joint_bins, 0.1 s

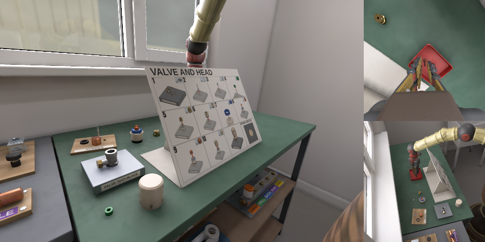R joints 52 58 15 50 0 57 -74, 519 -625 856, 0 0 -100, 37 -93 0, 15. Torso joints 249. Base. Camera 241 48 1046, 42 -85 -31, -89 -45 4

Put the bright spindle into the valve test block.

126 125 129 130 128 128 130 50 128 128 128 128
